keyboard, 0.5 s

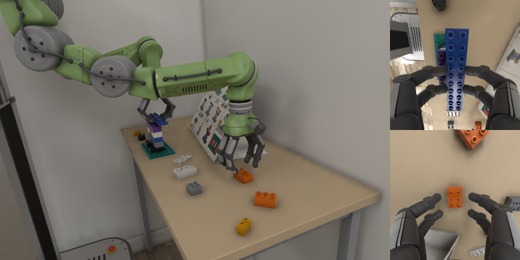R 105 317 648, 0 100 0, -88 0 -47, 50, tips 19 -33 146, 18 33 146, -18 33 147, -18 -33 146. L -159 250 925, 0 100 0, 92 0 40, 26, tips 20 22 130, 18 -20 130, -18 -20 130, -18 22 130. Base. Camera 363, -2 31 95, 100 8 0

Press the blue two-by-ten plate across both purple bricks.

L> a15 f4 s8 k1 x15
